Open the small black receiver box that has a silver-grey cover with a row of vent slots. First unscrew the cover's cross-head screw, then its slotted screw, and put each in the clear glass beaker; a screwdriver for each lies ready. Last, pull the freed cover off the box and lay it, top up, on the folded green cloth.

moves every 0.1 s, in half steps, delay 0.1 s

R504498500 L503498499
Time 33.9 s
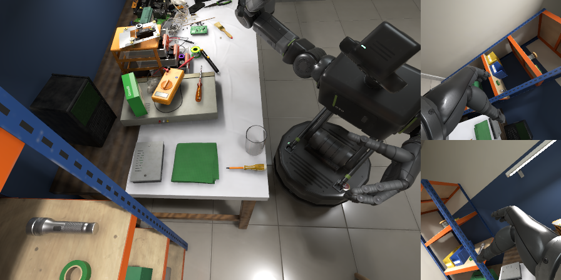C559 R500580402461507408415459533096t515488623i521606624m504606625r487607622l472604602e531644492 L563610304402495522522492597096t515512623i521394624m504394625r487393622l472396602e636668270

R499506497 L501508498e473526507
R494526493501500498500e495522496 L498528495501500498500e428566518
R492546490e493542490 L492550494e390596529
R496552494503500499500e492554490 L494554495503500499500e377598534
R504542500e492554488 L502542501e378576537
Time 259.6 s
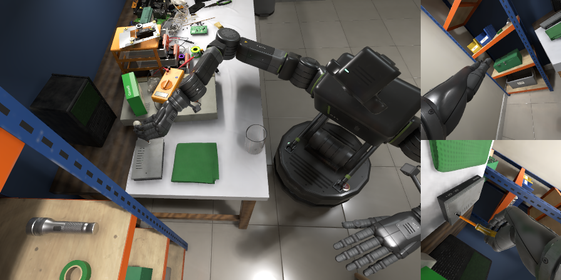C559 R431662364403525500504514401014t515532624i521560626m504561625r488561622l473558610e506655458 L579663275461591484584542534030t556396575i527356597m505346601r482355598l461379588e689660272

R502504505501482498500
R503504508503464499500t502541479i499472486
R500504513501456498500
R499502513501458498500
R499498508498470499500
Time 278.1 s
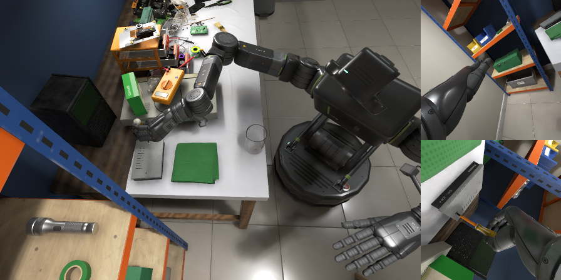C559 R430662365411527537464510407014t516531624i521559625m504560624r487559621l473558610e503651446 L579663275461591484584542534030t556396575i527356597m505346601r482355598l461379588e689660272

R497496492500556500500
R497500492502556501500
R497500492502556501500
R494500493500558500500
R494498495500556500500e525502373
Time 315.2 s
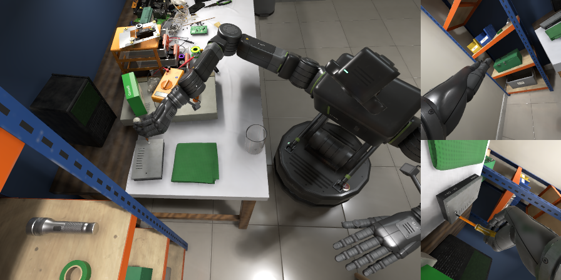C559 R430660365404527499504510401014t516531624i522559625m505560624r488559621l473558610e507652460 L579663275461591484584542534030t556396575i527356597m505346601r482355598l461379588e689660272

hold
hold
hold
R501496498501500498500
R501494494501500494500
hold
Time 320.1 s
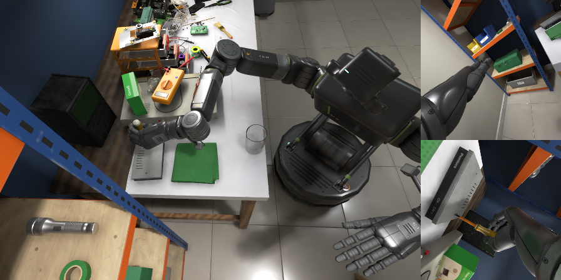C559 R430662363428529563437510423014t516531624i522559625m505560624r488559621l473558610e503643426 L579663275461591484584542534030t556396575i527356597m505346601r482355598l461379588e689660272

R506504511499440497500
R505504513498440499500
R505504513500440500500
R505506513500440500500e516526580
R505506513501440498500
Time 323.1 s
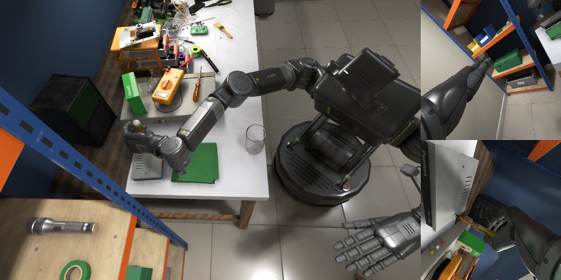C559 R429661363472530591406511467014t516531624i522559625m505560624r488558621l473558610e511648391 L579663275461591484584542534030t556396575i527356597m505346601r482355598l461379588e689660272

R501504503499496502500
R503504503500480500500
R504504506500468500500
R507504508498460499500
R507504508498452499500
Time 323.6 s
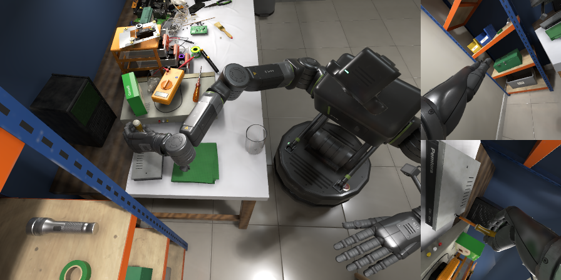C559 R429662363461529587411511456014t516531624i522559625m505560624r488559621l473558610e508646398 L579663275461591484584542534030t556396575i527356597m505346601r482355598l461379588e689660272

R508504506498444499500
R509504509500440500500e479496618
R508504510500440500500e489500611
R508504510499440497500
R508504510499440497500
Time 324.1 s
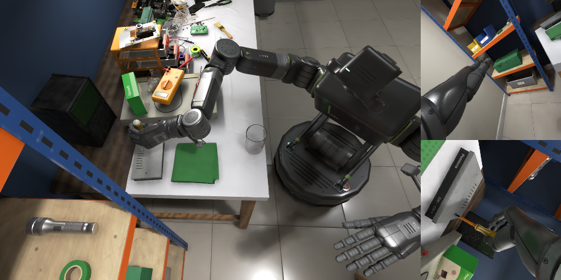C559 R430662363426529561440511421014t516531624i522559625m505560624r488559621l473558610e503643425 L579663275461591484584542534030t556396575i527356597m505346601r482355598l461379588e689659272

R508504512499440497500
R505504513500440500500
R505504513500442500500
R506506511500440500500e516524580
R506506511501440498500
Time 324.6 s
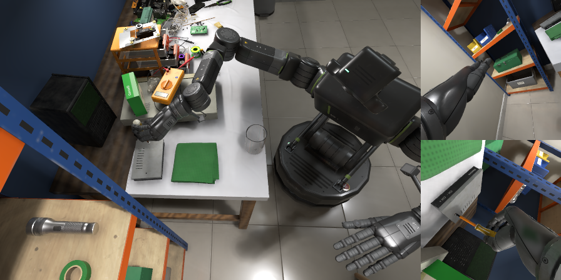C559 R430661364406529519484511402014t516531624i522559625m505560624r488559621l473558610e504649450 L579663275461591484584542534030t556396575i527356597m505346601r482355598l461379588e689660272

R503504512499448497500
R500504509498468499500
hold
hold
hold
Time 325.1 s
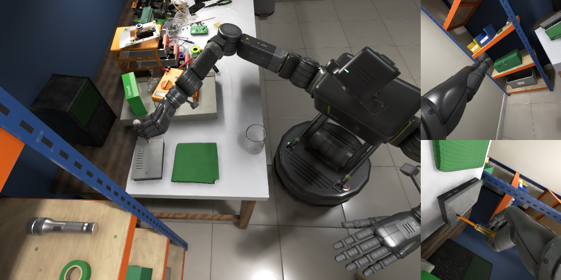C559 R430661364405529491512511401014t516531624i522559625m505560624r488558621l473558610e507652461 L579663275461591484584542534030t556396575i527356597m505346601r482355598l461379588e689660272

R503500503
R503496503501500498500
R502496501501508498500
R503498497500520500500
R503500493500538500500
R501498492500552500500
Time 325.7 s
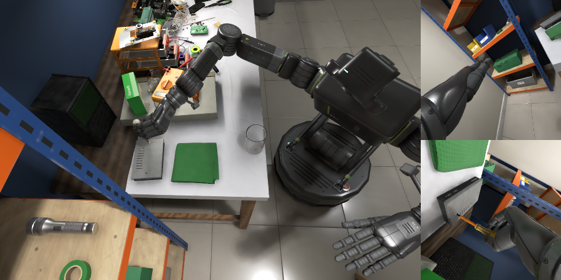C559 R430661364405530497506511401014t517531624i522559625m505560624r488558621l473558610e507651459 L579663275461591484584542534030t556396575i527356597m505346601r482355598l461379588e689660272

R498498490500560500500e483472417
R495498491499560502500e486468406
R495498491499562502500e490470397
R497498492499562502500e493478389
R496498494500562500500
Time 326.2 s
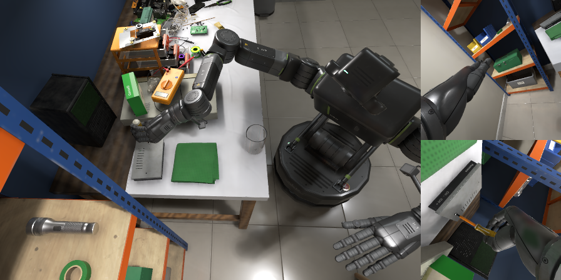C559 R429661364414530541460511409014t517530624i522558625m505560624r488558621l473558610e503645441 L579663275461591484584542534030t556396575i527356597m505346601r482355598l461379588e689660272

R494498493500560500500
R494498495500560500500
R494498495501560503500
R493498497501556503500
R493498497501552503500
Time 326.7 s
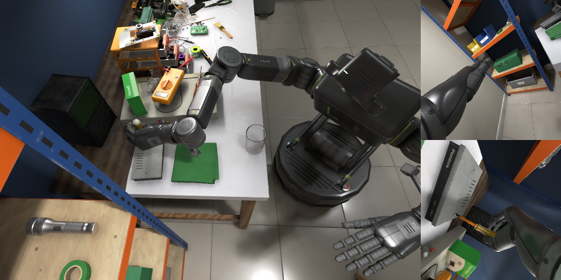C559 R429661364446530578420511441014t517530624i522558625m505560624r488558621l473558610e505643412 L579663275461591484584542534030t556396575i527356597m505346601r482355598l461379588e689660272

R494498499500542500500
R497498501500528500500
R500500504499514502500
R499504506499506502500
R499504506500494500500
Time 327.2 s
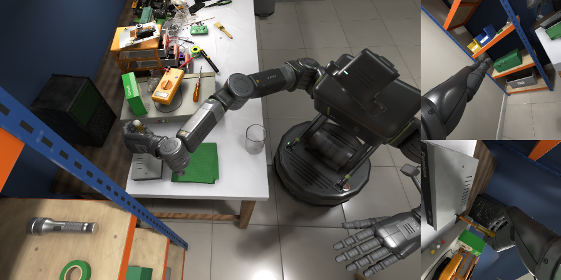C559 R429661363473529592406511468014t517530624i522559625m505560624r488558621l473558610e512649389 L579663275461591484584542534030t556396575i527356597m505346601r482355598l461379588e689660272

R503504503500478500500e474482556
R505504504500468500500
R507504508498460499500
R507504508498450499500e470480609
R509504509498444499500e474484620
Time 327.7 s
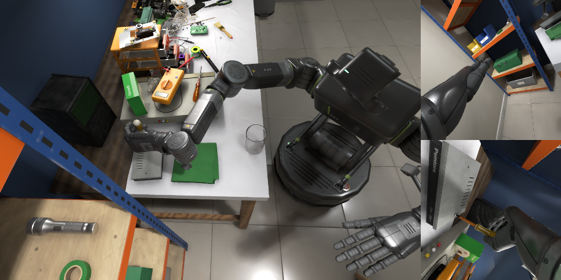C559 R429661363457529586413511453014t516531624i522559625m505560624r488558621l473558610e507645403 L579663275461591484584542534030t556396575i527356597m505346601r482355598l461379588e689660272

R508504510500440500500e482494617
R508504510501440498500t505544476m499490495r502494498e487504611
R508504510501440498500e493512611
R508504510499440497500
R508504512498440499500m501491496r500495498
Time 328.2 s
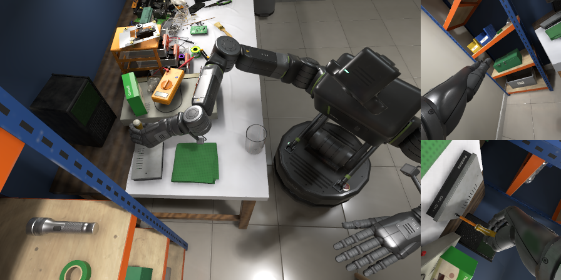C559 R430662363423529556444511418013t516531624i522559625m503560624r489558621l473558610e503643431 L579663275461591484584542534030t556396575i527356597m505346601r482355598l461379588e689660272

R506504511498440499500
R506504511501440498500
R505504513501440498500
R505504513501440498500
R503504512498450499500
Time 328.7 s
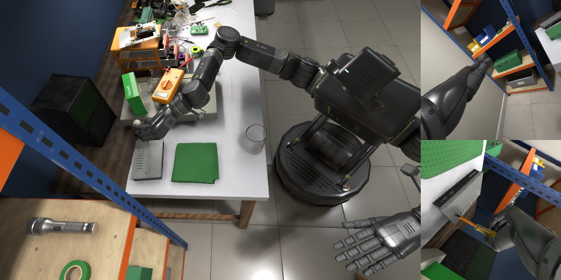C559 R430662364405529513490511401013t516531624i521559625m503560624r488558621l473558610e505650454 L579663275461591484584542534030t556396575i527356597m505346601r482355598l461379588e689660272

R501502507498470499500
hold
hold
hold
R501500503501500498500
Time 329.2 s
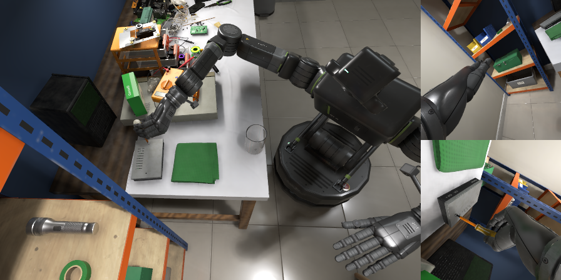C559 R430662364405529491512511401013t516531624i521559625m503560624r488559621l473558610e507652461 L579663275461591484584542534030t556396575i527356597m505346601r482355598l461379588e689660272

R499496502502502496500
R500496500502508496500
R502498496501520498500
R502498495500536500500
R501498492500550500500
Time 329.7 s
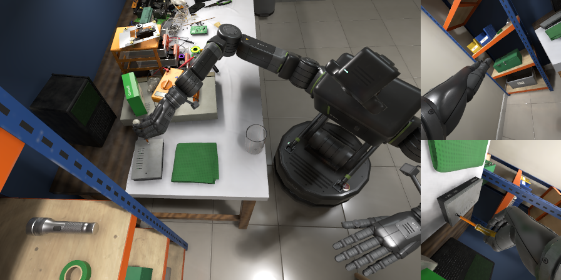C559 R430661364405531498506511401013t516531624i522559625m503560624r488558621l473558610e507651459 L579663275461591484584542534030t556396575i527356597m505346601r482355598l461379588e689660272

R500498491500558500500e484472420
R498498490500562500500e488464406
R497498492499562502500
R497498492499560502500
R494498493500560500500
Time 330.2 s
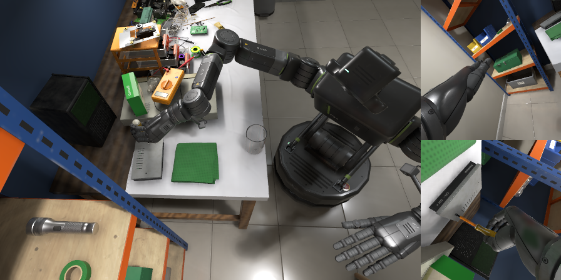C559 R429661364415531541460511409013t516531624i522559625m503560624r488558621l473558610e503645440 L579663275461591484584542534030t556396575i527356597m505346601r482355598l461379588e689659272

R494498493500560500500
R494498493500560500500
R494498495500560500500
R493498497500556500500
R493498497502550501500
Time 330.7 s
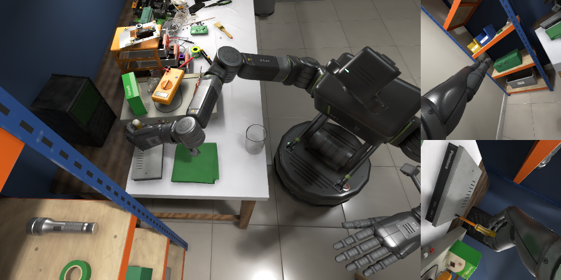C559 R429661363446532578420511440013t516531624i522559625m503560624r488559621l473558610e505643412 L579663275461591484584542534030t556396575i527356597m505346601r482355598l461379588e689660272

R494498499502542501500
R497498501499528502500
R500500504499516502500
R500502504
R500504504500496500500
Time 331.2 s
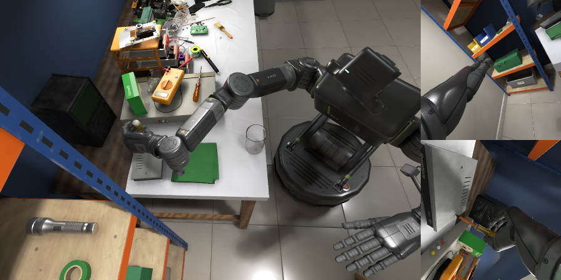C559 R429661363473531591406511468013t516531624i522559625m503560624r488559621l473558610e512648389 L579663275461591484584542534030t556396575i527356597m505346601r482355598l461379588e689660272

R503504503500482500500e478484554
R504504506500470500500
R506504507500462500500
R507502508498452499500
R509502509499446497500e473484617
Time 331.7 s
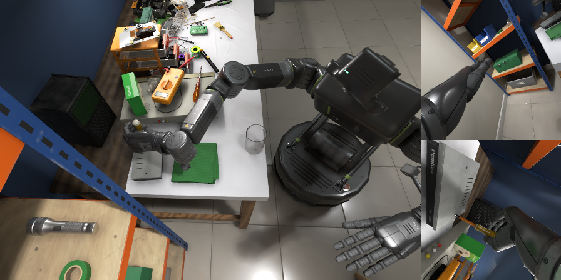C559 R429662363458530586412511454013t516531624i522559625m503560624r488559621l473558610e507645402 L579663275461591484584542534030t556396575i527356597m505346601r482355598l461379588e689660272

R508504510499442497500e483490620
R508504510501440498500
R508504510500440500500
R508504510498440499500
R508504512499440497500
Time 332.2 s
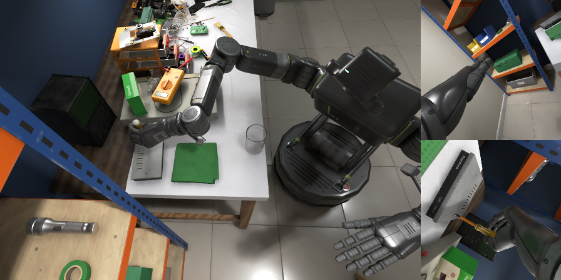C559 R429661363424530558443511419013t516531624i522559625m503560624r488559621l473558610e503643430 L579663275461591484584542534030t556396575i527356597m505346601r482355598l461379588e689660272

R508504512501440498500
R505504513501440498500e512524589
R503504512501440498500
R502504514501440498500
R503504512498446499500
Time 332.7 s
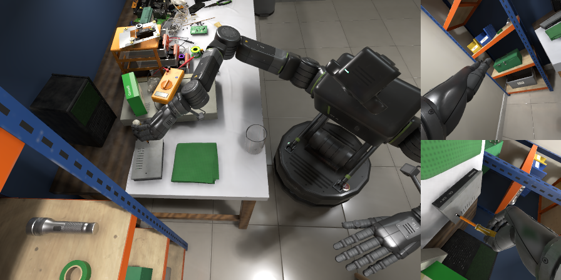C559 R430661364406531515488512401013t516531624i522559625m503560624r488559621l473558610e505648453 L579663275461591484584542534030t556396575i527356597m505346601r482355598l461379588e689660272

R502502510498466499500
hold
hold
hold
R501500503
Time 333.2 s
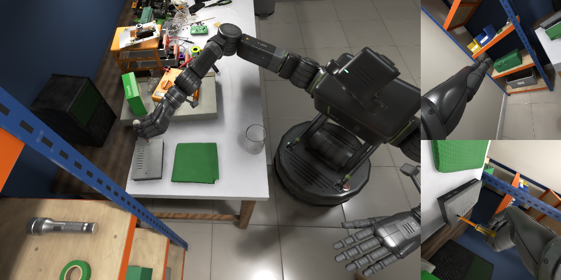C559 R430661364405531492512511401013t516531624i522559625m503560624r488559621l473558610e507651460 L579663275461591484584542534030t556396575i527356597m505346601r482355598l461379588e689660272

R501496503500502500500t506543477m501490495
R502496501500508500500
R503498499500520500500
R502498495500536500500
R500498491500552500500e485474436
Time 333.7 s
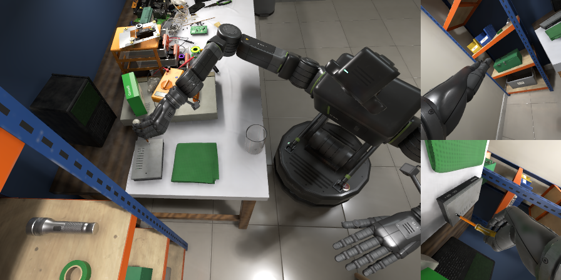C559 R430661364405532500503511401013t516531624i522559625m504560624r488558621l473558610e507651459 L579663275461591484584542534030t556396575i527356597m505346601r482355598l461379588e689660272

R499498488500558500500e484468418
R498498490500560500500e487468408
R497498492499560502500e489474398
R496498494499562502500
R494498493502562501500
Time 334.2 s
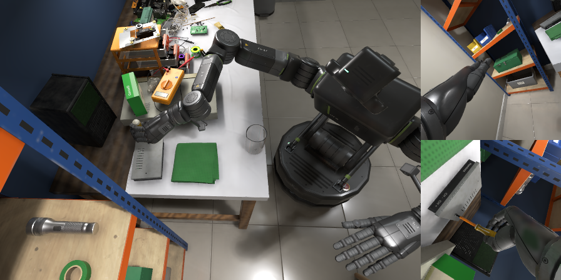C559 R429661364416532545456511411013t516531624i522559625m504560624r488558621l473558610e504644441 L579663275461591484584542534030t556396575i527356597m505346601r482355598l461379588e689660272

R494498493500562500500
R494498493500560500500
R494498495500560500500e522502369
R495498498500556500500
R495498498502550501500
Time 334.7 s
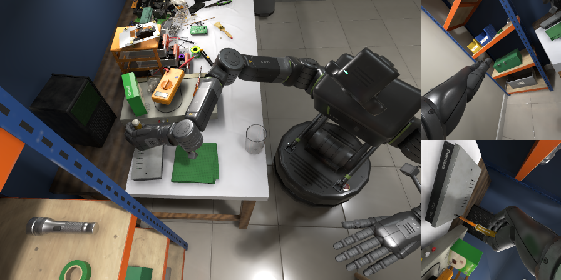C559 R429661363450532581418511445013t516531624i522559625m504560624r488559621l473558610e505642412 L579663275461591484584542534030t556396575i527356597m505346601r482355598l461379588e689660272

R494500499502540501500
R497500501500528500500
R500500504499518502500
R500502504
R501504503500496500500
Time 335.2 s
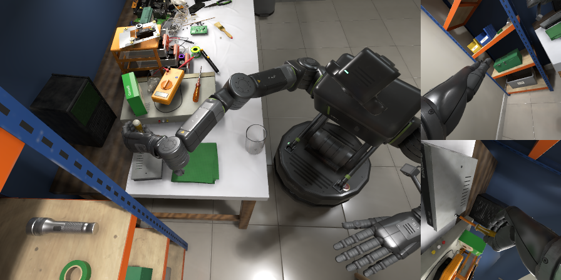C559 R429661363474531591406511469013t516531624i522559625m504560624r488558621l473558610e512648389 L579663275461591484584542534030t556396575i527356597m505346601r482355598l461379588e689660272

R503504503500480500500
R504504506500468500500
R505504509498462499500
R507504508498454499500
R509504509498446499500e474484616
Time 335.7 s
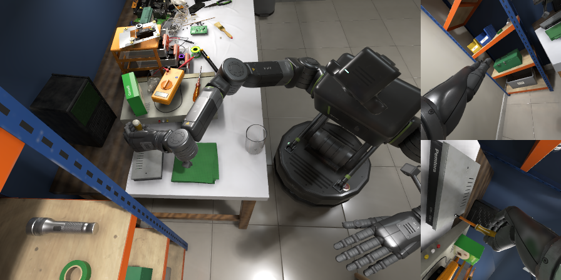C559 R429661363455531584414511450013t516531624i522559625m504560624r488559621l473558610e507644402 L579663275461591484584542534030t556396575i527356597m505346601r482355598l461379588e689660272

R509504509499442497500e483492620
R508504510499440497500e487500615
R508504510501440498500e493510613
R508504510500440500500
R508504512498440499500
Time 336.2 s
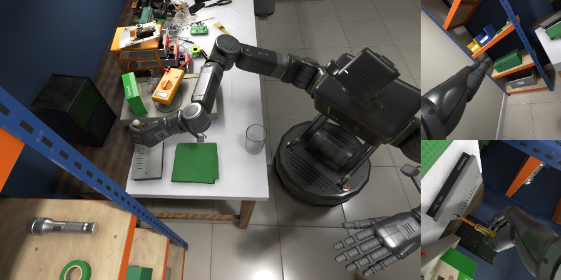C559 R429661363421531554447511416013t516531624i522559625m504560624r488559621l473558610e503642430 L579663275461591484584542534030t556396575i527356597m505346601r482355598l461379588e689660272

R505504513499440497500
R505504513501440498500
R505504513501440498500
R505506513500440500500
R503504512498448499500
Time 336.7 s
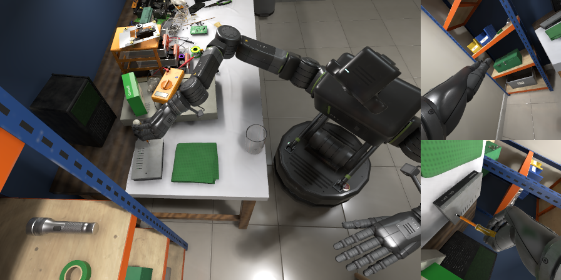C559 R430661364406531510493511401013t516531624i522559625m504560624r488559621l473558610e505649453 L579663275461591484584542534030t556396575i527356597m505346601r482355598l461379588e689660272

R500504509498466499500
hold
hold
hold
R503500503
R501496503500502500500
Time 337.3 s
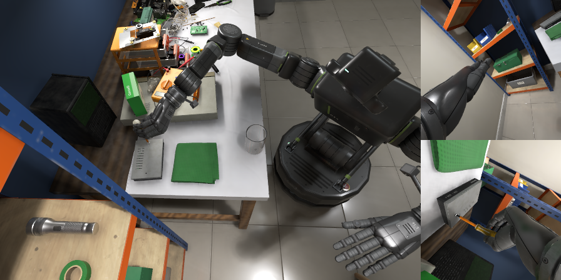C559 R430661364405531491512511401013t516531624i522559625m504560624r488559621l473558610e507652460 L579663275461591484584542534030t556396575i527356597m505346601r482355598l461379588e689660272

R502496501500508500500
R503498497502520501500
R502498495502536501500
R500498491500552500500
R498498490500558500500e485468421
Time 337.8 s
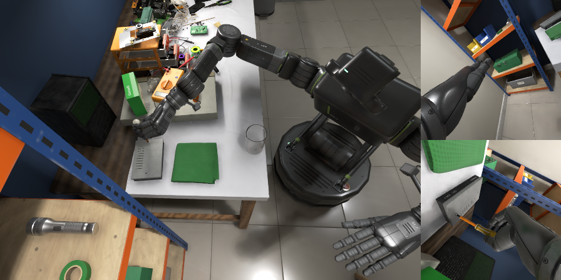C559 R430661364405531504499512401013t516531624i522559625m504560624r488558621l473558610e506650457 L579663276461591484584542534030t556396575i527356597m505346601r482355598l461379588e689660272

R498498490500560500500
R497498492499562502500
R497498492499562502500
R497498492500562500500
R496498494500560500500
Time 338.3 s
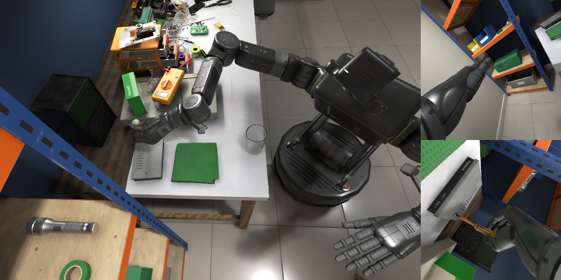C559 R429661364419531550451511414013t516531624i522559625m504560624r488558621l473558610e503644435 L579663275461591484584542534030t556396575i527356597m505346601r482355598l461379588e689660272

R494498495500560500500e513494374
R494498495500560500500
R493498497500556500500
R493498497502550501500
R494498499502540501500
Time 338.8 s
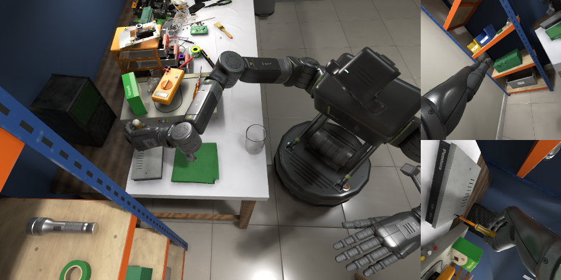C559 R429661363454532583415511448013t516531624i522559625m504560624r488558621l473558610e506643406 L579663275461591484584542534030t556396575i527356597m505346601r482355598l461379588e689660272

R497498501500528500500
R500500504499516502500
R501504503
R501504503500496500500
R503504503500482500500
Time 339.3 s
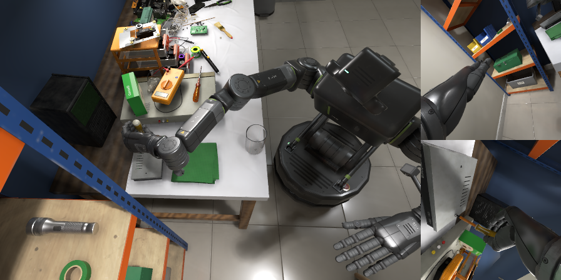C559 R429661363473531591406511469013t516531624i522559625m504560624r488558621l473558610e512648388 L579663275461591484584542534030t556396575i527356597m505346601r482355598l461379588e689660272

R504504506500470500500
R507504508498460499500
R507504508498452499500e469478607
R509504509498446499500t506544476i498472486e474482616
R509504509501442498500e483490615
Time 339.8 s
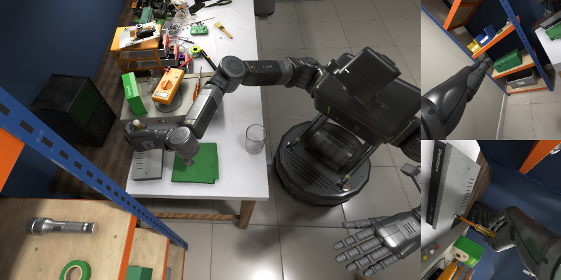C559 R429661363451531582416511446013t516531624i522559625m504560624r488559621l473558610e506643408 L579663275461591484584542534030t556396575i527356597m505346601r482355598l461379588e689660272

R508504510499440497500
R508504510499440497500
R508502510498440499500
R506504511500440500500
R506504511500440500500
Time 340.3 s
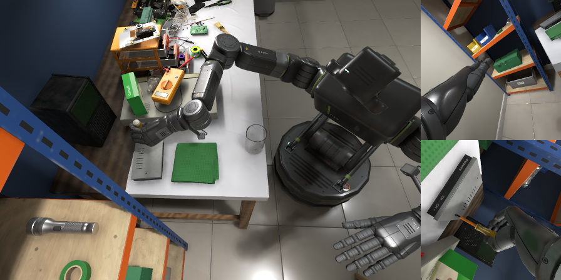C559 R430661363419531550451511413013t516531624i520559625m504560624r488559621l473558610e503644435 L579663275461591484584542534030t556396575i527356597m505346601r482355598l461379588e689660272

R505504513501440498500e513524592
R505504513501440498500
R503504512501440498500
R501504512498446499500
R500502509497466501500
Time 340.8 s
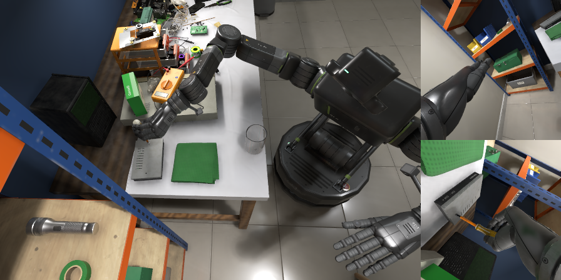C559 R430661364405531506498512401013t516531624i520559625m504560624r488559621l473558610e506650456 L579663275461591484584542534030t556396575i527356597m505346601r482355598l461379588e689660272

hold
hold
hold
R503500503
R503496503
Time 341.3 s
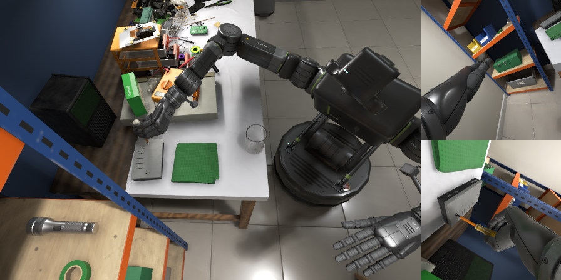C559 R430661364405531492512511401013t516531624i520559625m504560624r488559621l473558610e507651460 L579663275461591484584542534030t556396575i527356597m505346601r482355598l461379588e689660272

R502496501500508500500
R501498498500520500500
R501498492500538500500
R502498490500552500500e485474436
R501498489500558500500e485468421
